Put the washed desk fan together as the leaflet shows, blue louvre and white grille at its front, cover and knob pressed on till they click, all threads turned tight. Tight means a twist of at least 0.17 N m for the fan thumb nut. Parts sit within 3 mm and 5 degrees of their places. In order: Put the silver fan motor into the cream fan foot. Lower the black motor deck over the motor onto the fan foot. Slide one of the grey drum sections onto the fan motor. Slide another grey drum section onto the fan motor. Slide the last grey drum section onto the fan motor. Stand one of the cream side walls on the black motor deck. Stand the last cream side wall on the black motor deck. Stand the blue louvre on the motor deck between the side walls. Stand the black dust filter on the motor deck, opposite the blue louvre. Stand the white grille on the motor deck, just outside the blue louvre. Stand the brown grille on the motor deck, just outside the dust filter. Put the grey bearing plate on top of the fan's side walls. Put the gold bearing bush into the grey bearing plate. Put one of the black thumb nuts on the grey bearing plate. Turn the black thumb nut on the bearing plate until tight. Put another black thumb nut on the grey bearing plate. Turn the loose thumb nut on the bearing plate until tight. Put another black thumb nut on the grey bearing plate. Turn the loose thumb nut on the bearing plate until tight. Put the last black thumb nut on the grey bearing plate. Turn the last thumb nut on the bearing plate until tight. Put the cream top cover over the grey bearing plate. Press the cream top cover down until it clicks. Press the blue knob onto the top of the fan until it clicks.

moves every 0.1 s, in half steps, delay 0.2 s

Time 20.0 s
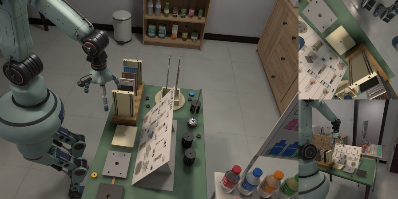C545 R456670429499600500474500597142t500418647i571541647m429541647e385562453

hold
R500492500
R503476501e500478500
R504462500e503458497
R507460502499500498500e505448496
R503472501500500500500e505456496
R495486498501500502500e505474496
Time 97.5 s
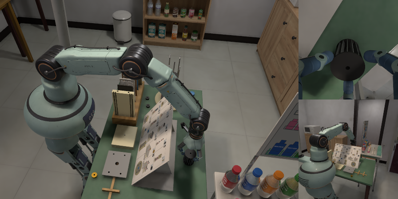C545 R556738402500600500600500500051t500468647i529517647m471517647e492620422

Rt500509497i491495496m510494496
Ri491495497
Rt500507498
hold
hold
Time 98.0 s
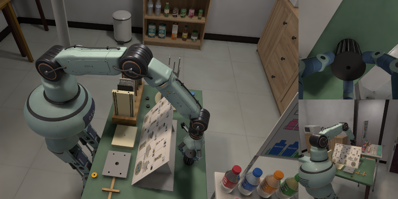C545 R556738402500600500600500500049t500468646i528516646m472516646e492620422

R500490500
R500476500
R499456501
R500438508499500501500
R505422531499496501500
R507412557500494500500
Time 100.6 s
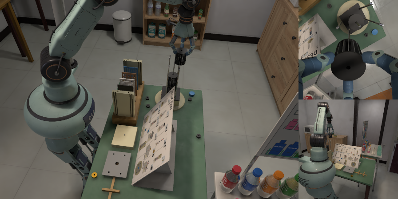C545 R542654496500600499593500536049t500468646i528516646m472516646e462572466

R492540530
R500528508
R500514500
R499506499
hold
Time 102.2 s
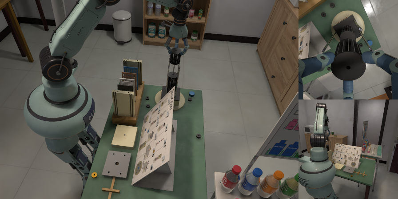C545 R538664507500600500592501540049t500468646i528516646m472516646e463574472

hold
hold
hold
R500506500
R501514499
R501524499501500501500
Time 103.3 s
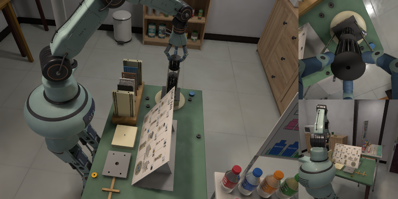C545 R538677506498600500592501540049t500468646i528515646m472516646e467578473

R500530500
R500518500
hold
R500502500
hold
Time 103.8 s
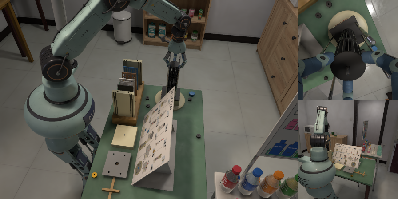C545 R538685506498600500592501540049t500468646i528515646m472516646e469581474

hold
Rt500504499i496498499m504497499
Rt500499500i499500500m501500500
Rt500498500i502501500m498501500
Rt500496500i504502500m496502500
hold
Rt500497500
Rt500498500i502501500m499501500
Ri501501500m499501500
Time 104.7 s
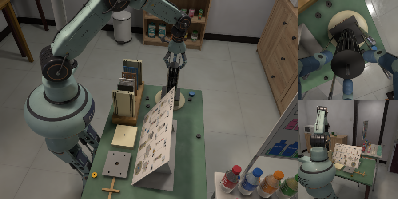C545 R538685506498600501592501540058t500463646i532518646m468518646e469581474

Rt500499500m499501500
hold
Ri501501500
hold
Rm500501500
R500494500
R500484500
R497462500500502500500
R496434498500508500500
R490426496500530500500
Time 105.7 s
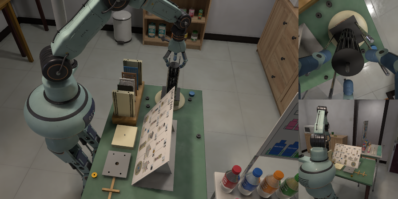C545 R538681506498600501592501539061t500461646i534519646m467519646e468579473

R479440490500558500500
R471458487500576500500
R466470482500582500500
R455480476500582503500
R443486469500582503500
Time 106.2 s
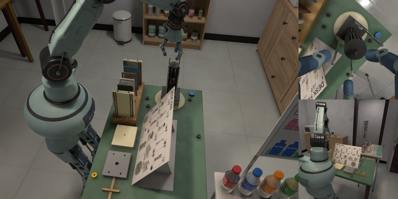C545 R532666503500600501599500486061t500461646i534519646m467519646e459570469

R433496462499582501500
R425508456500580500500
R418518448500582500500
R415526446499582501500
R417534444499582501500
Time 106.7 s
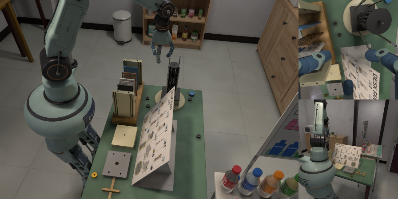C545 R513666492501600501560501420061t500461646i534519646m467519646e444560461

R417540441499582501500
R425538447500572503500
R440532460499556501500
R462520475499536501500
R485508490
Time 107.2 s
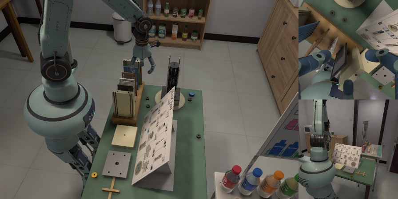C545 R493675479500600501500501400061t500461646i534519646m467519646e433555455

hold
hold
R501500501500500500500
hold
B499503500
B497508500
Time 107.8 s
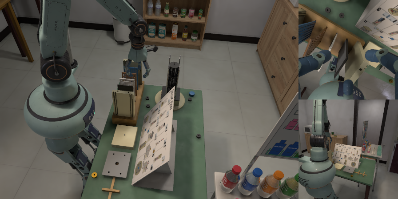C545 R490677477500600500489500401061t500461646i534519646m467519646e431555454

B496513500
B494518500
B492523500
B491528500
B490531500
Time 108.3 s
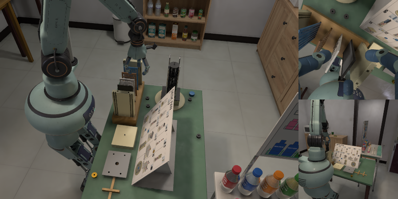C545 R489677485500600500489500401061t500461646i534519646m467519646e429555462

B489533500
B488535500
B488535500
B488536500
R500500500 B489535500
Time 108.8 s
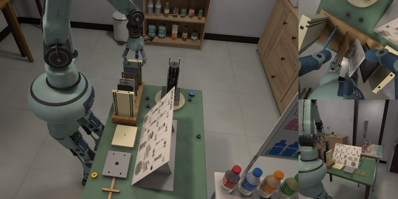C545 R485677504500600500489500401061t500461646i534519646m467519646e425555481

B489533500
B490531500
B491528500
B492523500
B493519500
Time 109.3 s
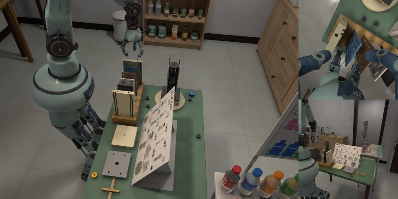C545 R481677521500600500489500401061t500461646i534519646m467519646e422555497

B495514500
B497509500
hold
hold
hold
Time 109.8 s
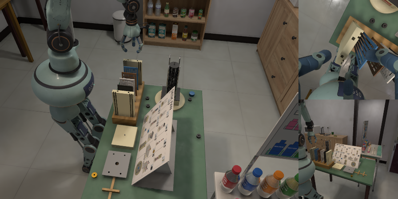C545 R480677530500600500489500401061t500461646i534519646m467519646e420555507

hold
hold
R501544501
R503582500
R503562500
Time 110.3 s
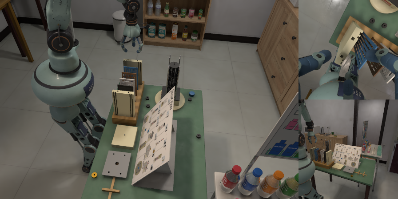C545 R480681529500600500489500401061t500461646i534519646m467520646e423555508

R500520500
hold
hold
Rt500505501i499500501m501499501
hold
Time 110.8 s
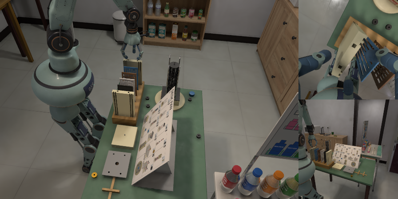C545 R480688529500600500489500401061t500461646i534519646m467520646e429558510

Rt500505500m501499500
Rt500506500
Rt500506500
Rt500504500
hold
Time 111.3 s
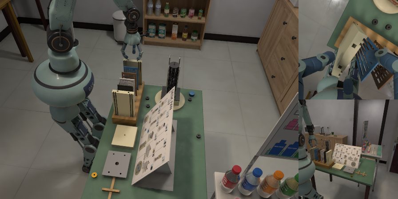C545 R480688529500600500489500401054t500470647i533519647m468519646e429558510

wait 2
R500514497500502500500
R499528496
R497538497
R497540497
R499532499
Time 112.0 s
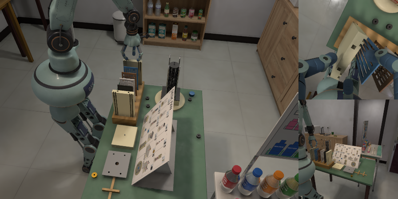C545 R480692529500600500488500401053t500471647i533519647m468519646e433559511

R500520500
R500510500
hold
hold
Rt500510500i492495500m509495500
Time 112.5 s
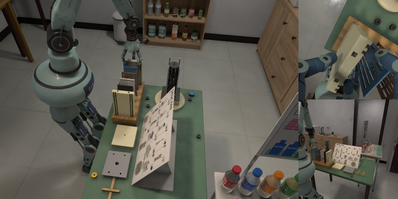C545 R479699528500600500488500401053t500471647i533519647m468519646e437562512

Rt500515500i488493500m511494501
hold
Rm505497500
Rt500509498i494496499m506495499
Rt500512496i492493497m508493497
Rt500515494i491491496m510491496
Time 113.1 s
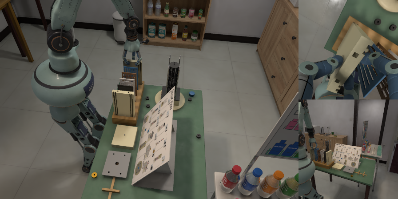C545 R479699528500600500488500401032t500483648i523515648m477515648e437561512

Rt500517492i490488495m511488494
Rt500518490i489486493m510487493
Rt500519488i489484493m510485493
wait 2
R500488500
R500474500
R500456500
R500434500
